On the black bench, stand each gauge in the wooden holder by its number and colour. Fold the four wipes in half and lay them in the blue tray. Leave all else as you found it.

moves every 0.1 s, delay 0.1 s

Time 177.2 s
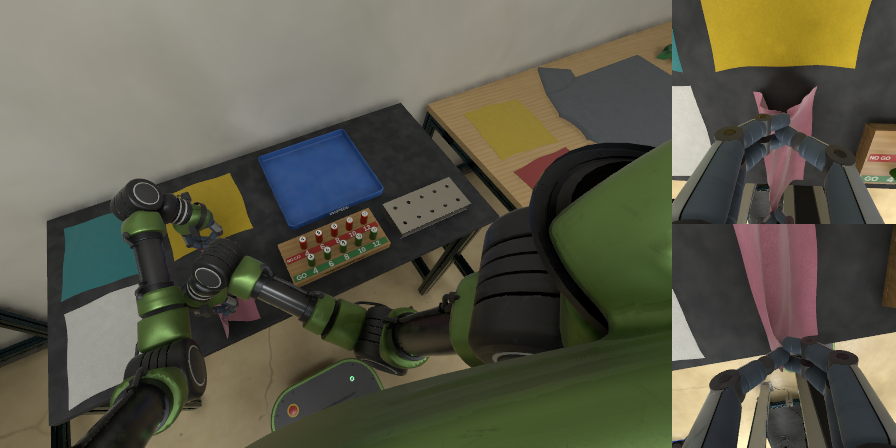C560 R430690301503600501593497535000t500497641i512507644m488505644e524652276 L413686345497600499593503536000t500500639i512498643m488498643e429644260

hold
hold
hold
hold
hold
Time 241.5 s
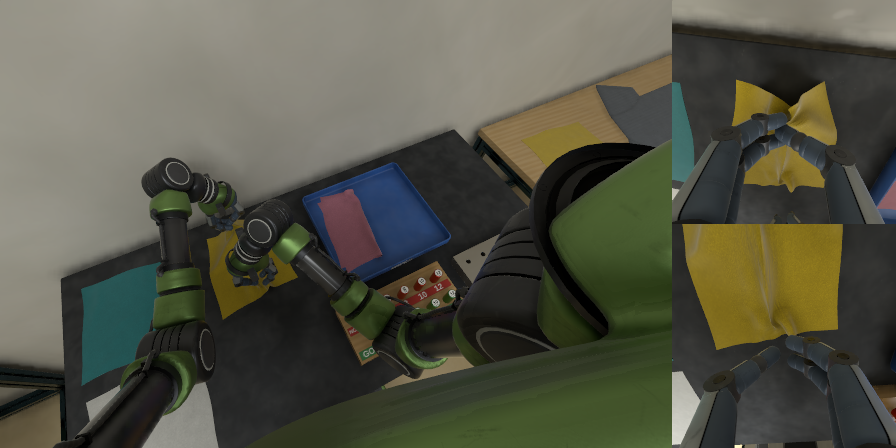C560 R451684318500600500589500545012t500484645i512514647m488514647e533654276 L427682358497600499589503545000t500499639i512495644m488497643e433641267

R492512506
R492512506
R493512507500499500500t500501500m500500499
R493512506500499500500t500501500m500499500
R494513506500499499500
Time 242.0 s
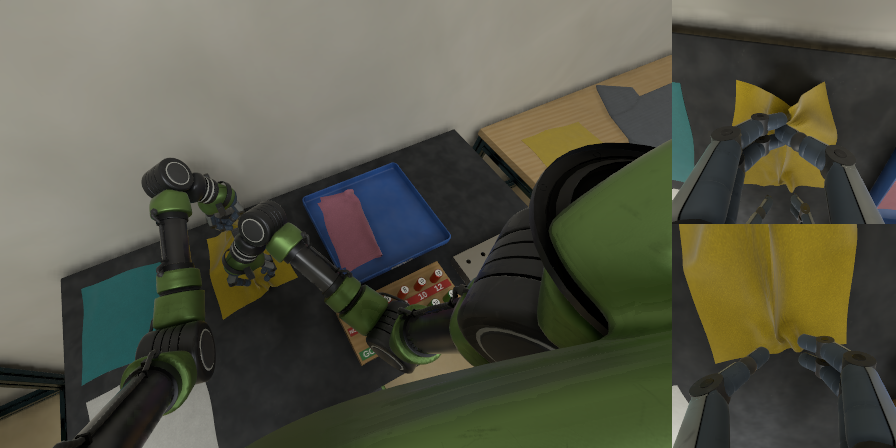C560 R448689321501600501588498547031t500475645i512523647m488523647e530653278 L427683358497600499589503545000t500499639i512495644m488497643e433641267

R495514504501499499500
R496515503
R498516501
R499516500
R500513499
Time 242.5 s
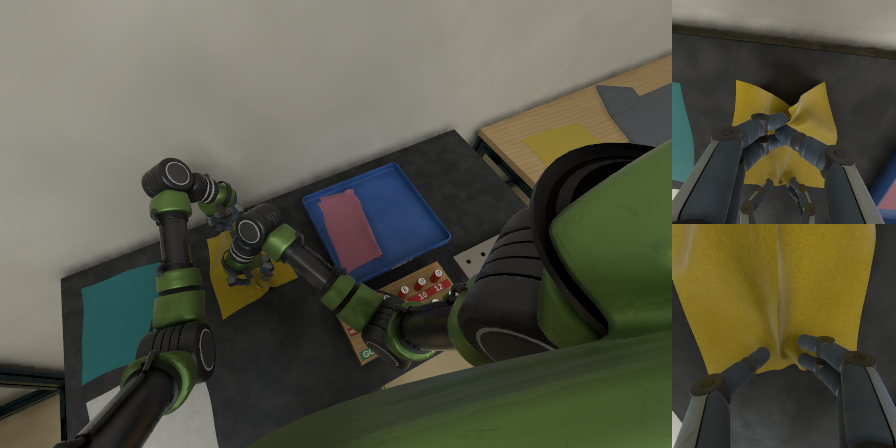C560 R446695323503600501588497548030t500476645i512523647m488522647e528652280 L427683358497600499589503545000t500499639i512495644m488497643e433641267

R500510499
R500507499m500501500
hold
R501502499
hold
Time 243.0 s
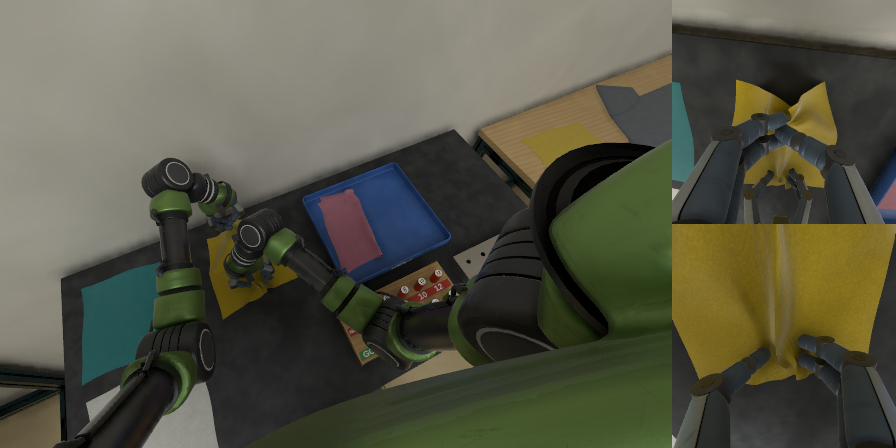C560 R445700323502600501588498548029t500477645i512523647m488523647e529653279 L427683358497600499589503545000t500499639i512495644m488497643e433641267

R501502500500500500500t500499501
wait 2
Rt500498501
Rt500500501i500499500m500499500
Rt500506499i500495499m500495499
Rt500512496i500490497m500490497
Rt500515494i500488496m500488496
Rt500510497i500492498m500492498
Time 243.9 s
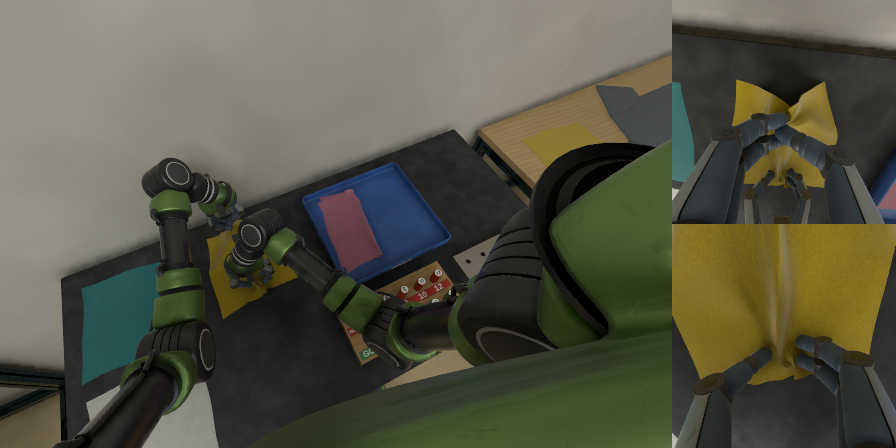C560 R445700323502600501588498548021t500481644i512519646m488519646e529653280 L427683358497600499589503545000t500499639i512495644m488497643e433641268

Rt500502500i500498500m500497500
Rt500497502m500501501
Rt500496503i500502502m500502502
Rt500498501i500501501m500501501
Rt500501500i500499500m500499500
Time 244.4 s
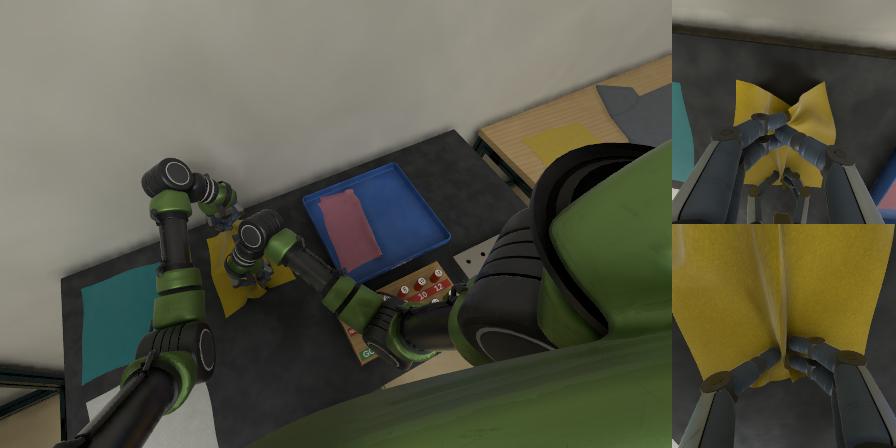C560 R445700323502600501588498548008t500488643i512513645m488513645e529653279 L427682358497600499589503545000t500499639i512495644m488497643e433641267

Rt500504499i500496499m500497499
R501500499t500509497i500492498m500493498
Rt500514494i500488496m500488496
Rt500517491i500485494m500484494
Rt500513493i500487494m500487495
Rt500514492i500486494m500486494
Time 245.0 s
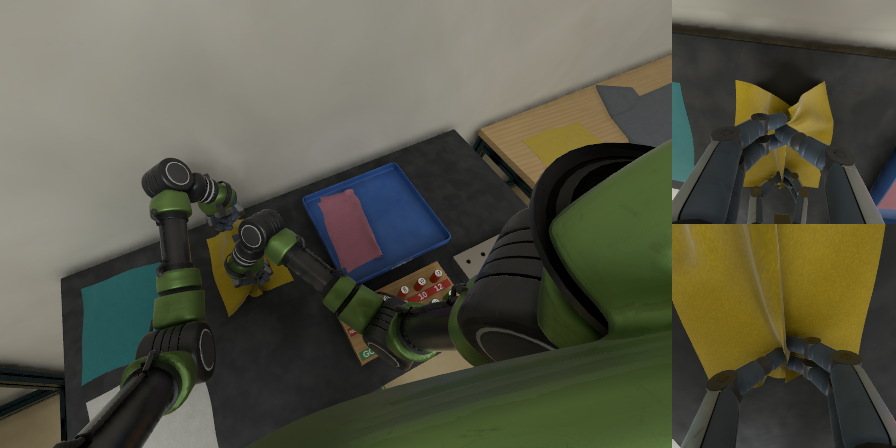C560 R446700323502600501588498548000t500495641i512509644m488508644e529653279 L427683358497600499589503545000t500499639i512495644m488497643e433641267

Rt500515492i500485494
Rt500516491i500484493m500485493
Rt500517490i500484492m500484492
R500501499i500484492m500483492
Rt500517490
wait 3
R500499499
R500496499 L500499499
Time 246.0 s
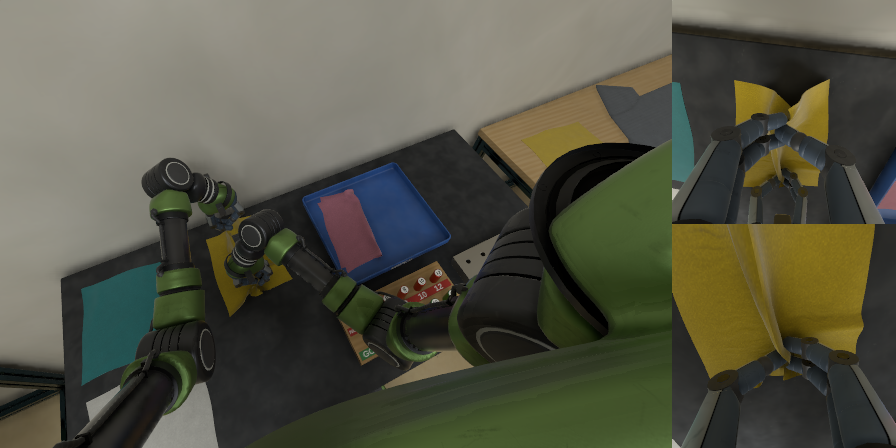C560 R446700323502600501588497548000t500496640i512507644m488507644e529653279 L427683358497600499589503545000t500499639i512495644m488497643e433641267

R500492498i500484492
R500488498t500518490 L500498499
R501486498
R501485499i500484492 L501498499
R502485499m500482491
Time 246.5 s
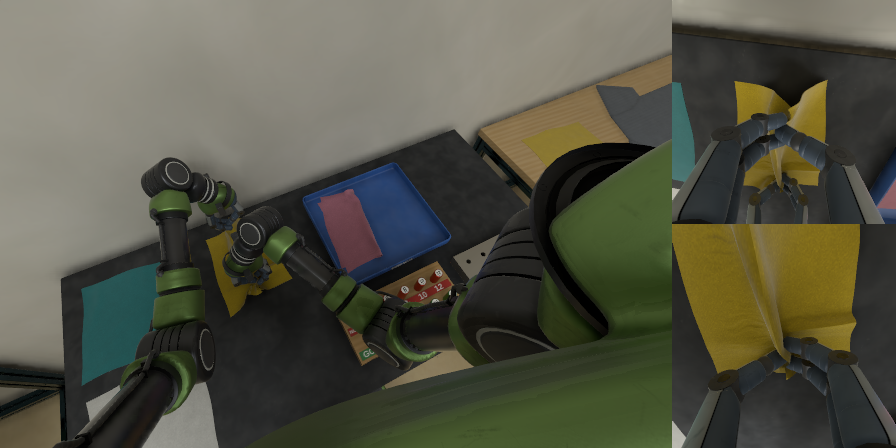C560 R446696323502600501588498548000t500496641i512506644m488507644e529653279 L427682357497600499589503545000t500499639i512495644m488497643e433641267

R502485499 L502498500
R503483498t500518489 L502496500
R503481498 L503495500
R505478498 L504493501
R505478498 L505493501
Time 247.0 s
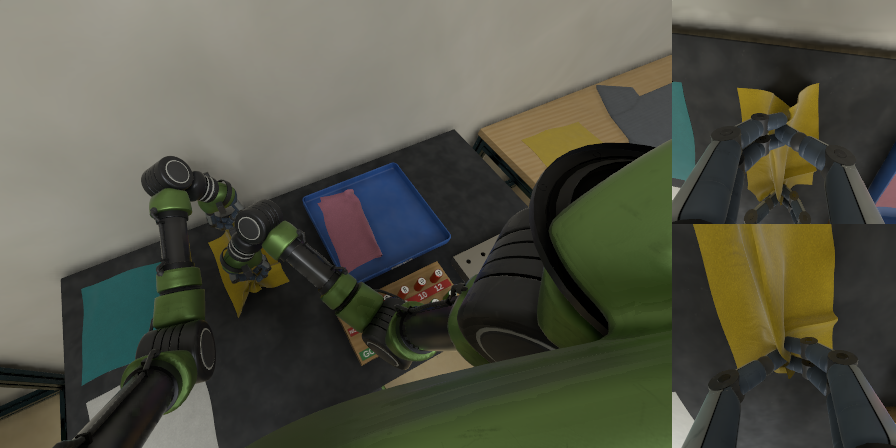C560 R447689323502600501588498548000t500496641i512506644m488507644e528653279 L427681358497600499589503545000t500499639i512495644m488497643e433641268

R506478498 L506493502
R506478499 L506493502
R508478500 L508490503
R509479502499501501500 L509487504
R511479503499502502500 L512484505500501500500
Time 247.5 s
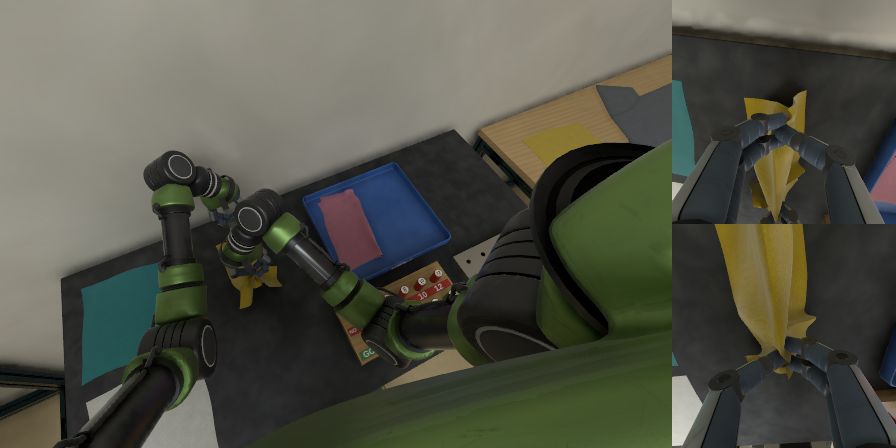C560 R449680323502600501588498548000t500496641i512506644m488507644e528652280 L430678359497600499589503545000t500499639i512495644m488497643e434640269

R513480504498503502500 L515483505
R514480505499503502500 L517483506
R515481506499502502500 L518483507500501500500
R517483507499502503500 L519484508
R519486508 L520486509
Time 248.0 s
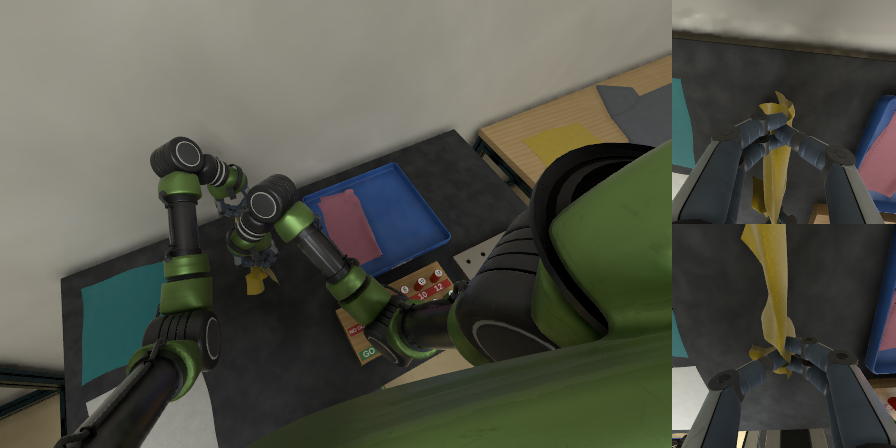C560 R455671325498600499589502545000t500496641i512506644m488507644e529653281 L436671362497600499590504544000t500499639i512495644m488497643e436638272

R521488509499501502500 L522489509499500501500
R523491510499501502500 L524491510
R524493511 L525493511499500502500
R525495511499500501500 L525495511
R525496511499500501500 L525495511500500502500
